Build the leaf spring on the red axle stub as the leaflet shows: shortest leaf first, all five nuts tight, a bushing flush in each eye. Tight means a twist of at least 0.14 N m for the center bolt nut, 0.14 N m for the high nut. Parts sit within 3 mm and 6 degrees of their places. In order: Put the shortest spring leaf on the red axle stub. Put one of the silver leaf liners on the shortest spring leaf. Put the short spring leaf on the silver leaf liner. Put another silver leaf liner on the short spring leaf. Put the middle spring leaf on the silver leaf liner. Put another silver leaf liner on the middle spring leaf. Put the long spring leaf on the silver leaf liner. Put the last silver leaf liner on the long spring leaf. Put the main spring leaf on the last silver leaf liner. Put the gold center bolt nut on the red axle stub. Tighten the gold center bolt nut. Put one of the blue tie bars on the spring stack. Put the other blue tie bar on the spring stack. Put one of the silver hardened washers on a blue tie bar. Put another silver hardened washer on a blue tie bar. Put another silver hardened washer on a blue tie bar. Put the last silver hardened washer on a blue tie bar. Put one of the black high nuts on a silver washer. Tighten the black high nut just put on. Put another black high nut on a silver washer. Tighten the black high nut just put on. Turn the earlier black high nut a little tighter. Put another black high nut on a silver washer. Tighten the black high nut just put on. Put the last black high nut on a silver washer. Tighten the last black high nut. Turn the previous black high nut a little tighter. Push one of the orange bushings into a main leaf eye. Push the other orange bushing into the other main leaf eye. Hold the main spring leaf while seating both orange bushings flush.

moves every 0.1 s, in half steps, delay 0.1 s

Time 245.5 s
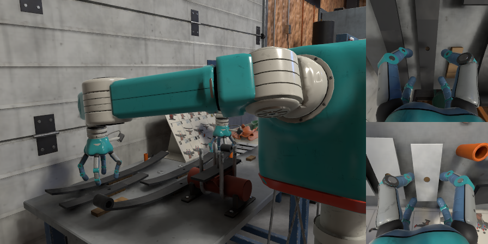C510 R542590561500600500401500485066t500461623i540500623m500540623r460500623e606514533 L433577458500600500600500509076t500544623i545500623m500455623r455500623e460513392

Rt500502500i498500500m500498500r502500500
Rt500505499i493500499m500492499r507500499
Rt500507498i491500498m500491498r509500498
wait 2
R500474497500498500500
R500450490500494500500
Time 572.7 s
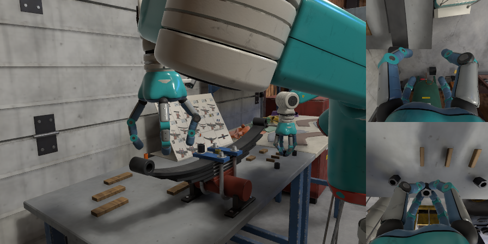C510 R602580527500600500598500519014t500485623i514500623m500513623r485500623e670506540 L490531374500600500600500509077t500545623i545500623m500455623r455500623e507490306

R463384458500410500500
R460386455500410500500
R458388452499410498500
R452394444499410498500
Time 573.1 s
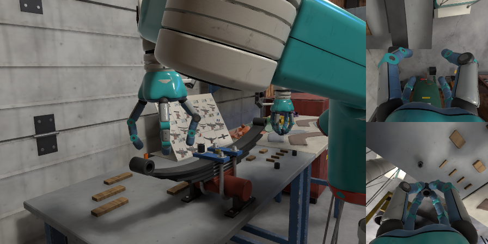C510 R593555518500600500565500576014t500485623i514500623m500513623r485500623e662501542 L490531374500600500600500510077t500545623i545500623m500455623r455500623e507490306

R445406436498408501500e400490507 Le500502500
R435432424498408501500e384482497
R425458414500408500500e371482487
R418484407500408500500e369482476
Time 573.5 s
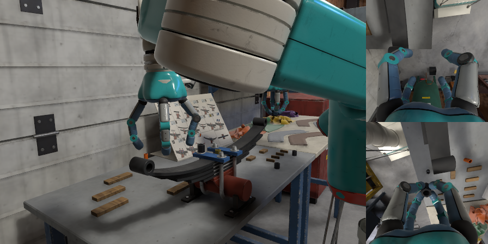C510 R581536504500600500500500600014t500485623i514500623m500513623r485500623e640498543 L490531374500600500600500510077t500545623i545500623m500455623r455500623e507490306

R419504404498410501500e370496462
R417512402498410501500e380500454
R419514404498410501500e386494443 Le500500503
R419512404500410503500i486499492r513499494e396498436
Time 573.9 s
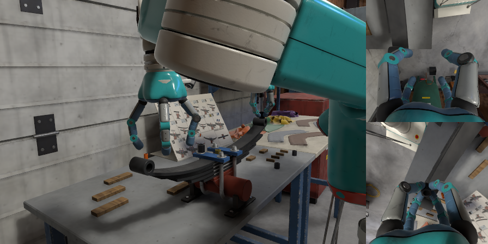C510 R561536480501600500429501571014t500485623i514500623m500513623r485500623e605496531 L490531374500600499600500509077t500545623i545500623m500455623r455500623e507491306

R419512404498410504500
R420516405498410501500i486499493r512499494
R417514405500410503500i487499493r513499494
R420514405500410503500i487499493r513499494
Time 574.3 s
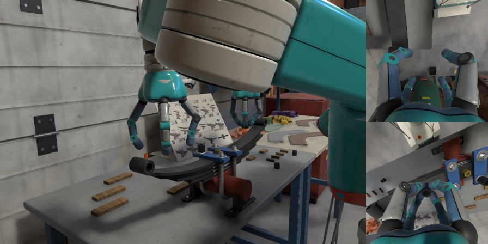C510 R544539462501600500402501517014t500486623i514500623m500513623r485500623e589497518 L490531374500600500600500510077t500545623i545500623m500455623r455500623e507490306

R422512408500414503500i487499493r513499494
R433510421500426503500i487499493r513499494
R446508438498438501500i487499493r513499494
R463504458498458501500i487499493r512499494
